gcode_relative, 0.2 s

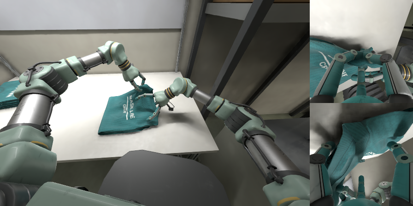R 504 144 58, -20 76 -62, -79 25 56, 135, tips 0 -75 147, 65 38 147, -66 38 147. L 595 196 125, 10 -41 -90, 66 -65 37, 2, tips 0 9 142, 7 2 141, -10 -6 142. Base. Camera 107 17 502, 70 13 -70, 19 -98 0

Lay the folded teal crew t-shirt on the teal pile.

T1 G91 G1 X-5.9 Y8.1 Z1.3 A-0.5 B1.9 C-1.6 S119.0
T1 M100 (thumb) 0.0 7.7 1.4
T1 M100 (index) -11.1 -6.8 2.3
T1 M100 (middle) 11.1 -6.2 2.3
T2 G91 G1 X0.0 Y0.0 Z0.0 A0.0 B0.0 C0.0 S21.5
